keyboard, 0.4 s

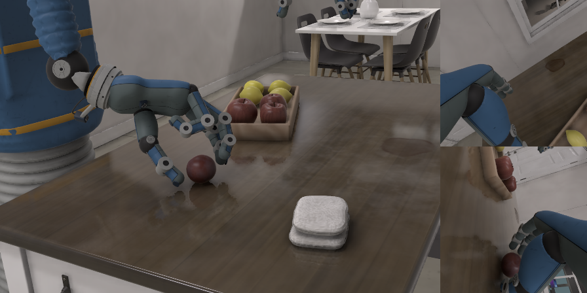R -66 390 992, 46 73 -50, 85 -22 48, 78, tips 27 23 198, 42 126 200, 11 126 199, -18 64 106. L 246 168 1519, 0 100 0, -86 0 50, 154, tips 27 17 196, 37 -167 198, 7 -168 200, -22 -169 194. Camera 429, -2 34 94, 100 6 0

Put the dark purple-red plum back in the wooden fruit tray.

R> f1 x3 thumb 0 4 0 index 0 -3 0 middle 0 -4 0
